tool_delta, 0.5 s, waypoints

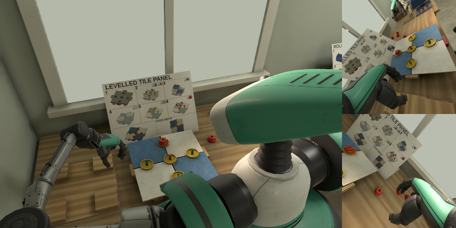R 266 642 838, 0 100 0, -57 0 82, 64, tips 15 7 124, 24 86 126, 7 87 125, -10 41 66, -22 39 59. L -211 669 613, -1 100 1, -64 0 -76, 42, tips 15 -18 125, 23 -75 126, 7 -75 125, -10 -40 66, -21 -40 59. Base. Camera 798, 0 60 80, 100 0 0

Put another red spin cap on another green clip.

R500500500500500500501t500500500i500500500m500500500r500500499l500500500 L500500500500500500499t500500500i500500500m500500500r500500500l500500499 B501500542
